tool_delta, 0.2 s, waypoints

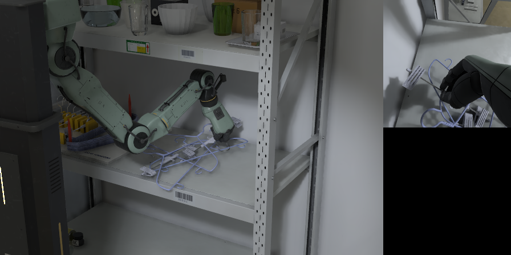R 103 820 2162, -9 77 64, 60 55 -58, 3, tips 19 42 148, 30 63 149, 7 65 150, -13 52 67. Base. Camera 901, 0 35 94, 100 1 0

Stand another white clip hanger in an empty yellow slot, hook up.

R504493477509515500497t503523492i498492496m499488495r500500500 B500500499
